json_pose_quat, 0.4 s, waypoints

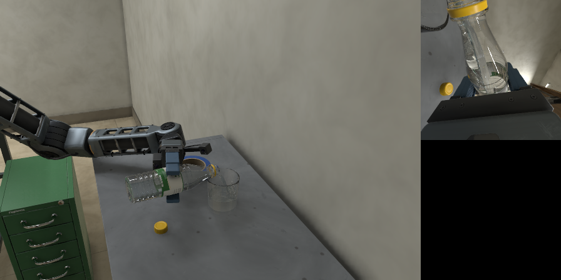R 463 -508 120, -86 -51 0, 2 -3 100, 63. Camera -74 -826 560, 81 35 -47, 40 -92 1
{"arm": {"position": [0.463, -0.508, 0.120], "rotation": [0.607, 0.620, -0.340, -0.362], "gripper": 0.063}}

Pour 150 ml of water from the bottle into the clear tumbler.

{"arm": {"gripper": 0.059}}
